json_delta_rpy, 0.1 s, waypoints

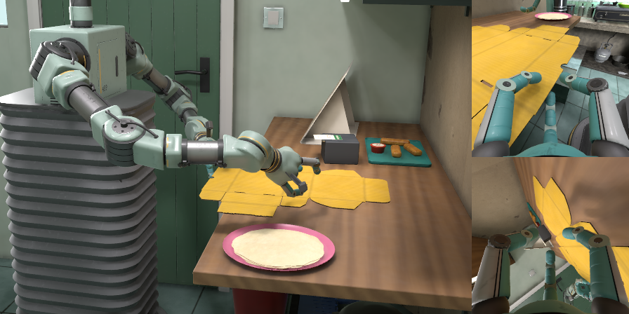R 704 -199 96, 48 76 -43, -82 21 -53, 45, tips 0 -30 147, 27 16 147, -26 15 147. L 410 72 11, 46 -85 -28, -70 -53 48, 35, tips 0 25 147, 22 -13 147, -23 -13 147. Base. Camera 808 -1656 558, -18 94 -28, 98 20 2

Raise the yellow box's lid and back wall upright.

{"right": {"position": {"x": -1.0, "y": -0.5, "z": 0.0}, "thumb": {"thumb_x": 0.0, "thumb_y": -0.3, "thumb_z": 0.2}, "index": {"index_x": -0.3, "index_y": -0.2, "index_z": -0.1}, "middle": {"middle_x": -0.3, "middle_y": 0.1, "middle_z": 0.1}}, "left": {"position": {"x": 10.1, "y": -3.2, "z": -0.3}, "rotation": {"roll": 0.1, "pitch": 0.0, "yaw": 0.1}, "thumb": {"thumb_x": 0.0, "thumb_y": 0.3, "thumb_z": -0.2}, "index": {"index_x": 0.3, "index_y": -0.1, "index_z": 0.1}, "middle": {"middle_x": 0.1, "middle_y": 0.2, "middle_z": 0.0}}, "base": {"forward": 0.4, "left": 0.1, "turn_left": 0.0}}
